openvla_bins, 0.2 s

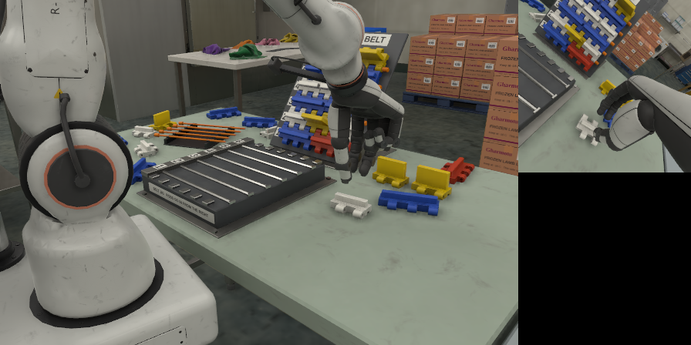R 179 -8 848, 3 93 38, 62 -31 72, 29, tips 21 42 177, 34 92 178, 9 91 178, -14 57 94, -31 55 85. Base. Camera 402, -3 -93 -37

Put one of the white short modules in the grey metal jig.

129 140 134 128 128 128 54 128 128 128 128 128 128 128 128 128 128 128 128 128 128 128 128 128 128
